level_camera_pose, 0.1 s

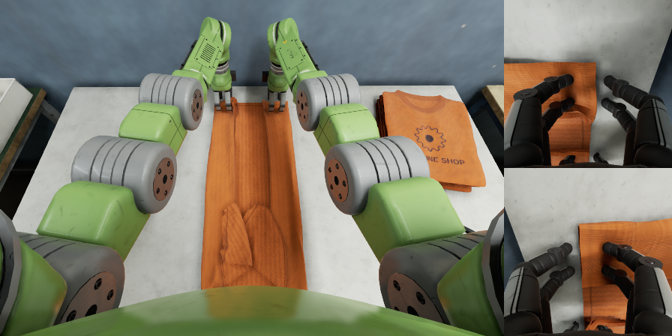R 85 655 601, 0 100 0, 1 0 -100, 39, tips 19 -28 147, 18 27 146, -18 27 146, -18 -28 146. L -100 655 603, 0 100 0, -1 0 100, 39, tips 18 28 146, 18 -27 146, -18 -27 146, -18 28 147. Base. Head 0 63. Camera 673, 0 89 45, 100 0 0
R521664400500600500501500400039t500500500i500500500m500500500r500500500 L475664401500600500499500600039t500500500i500500500m500500500r500500500 B500500500 E500500

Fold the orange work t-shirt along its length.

R521665400500600500501500400038t500502500i500499501m500499501r500502500 L475664401500600500499500600038t500498500i500501501m500501501r500498500
